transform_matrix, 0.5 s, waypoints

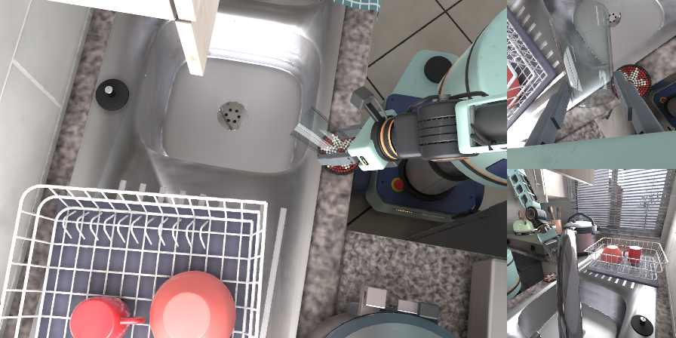R 225 -417 141, -4 -57 -82, -88 42 -24, 54. Camera 489 -505 988, -23 -4 -97, -17 98 0
matrix: -0.480 -0.876 -0.044 0.225 -0.709 0.417 -0.568 -0.417 0.516 -0.242 -0.822 0.141; gripper: 0.054

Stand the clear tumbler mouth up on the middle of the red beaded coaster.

matrix: -0.165 -0.983 -0.085 0.195 -0.847 0.185 -0.498 -0.368 0.505 -0.010 -0.863 0.071; gripper: 0.044
